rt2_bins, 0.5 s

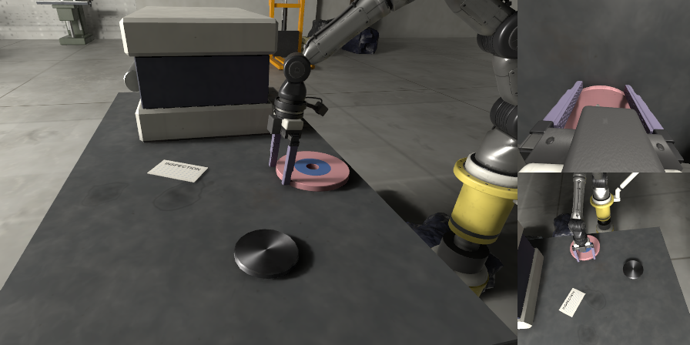R 504 -118 869, 10 1 -99, 9 -100 0, 80. Camera 702 525 1239, -19 -85 -49, -98 21 2

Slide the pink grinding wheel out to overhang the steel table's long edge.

0 90 125 128 128 134 128 0
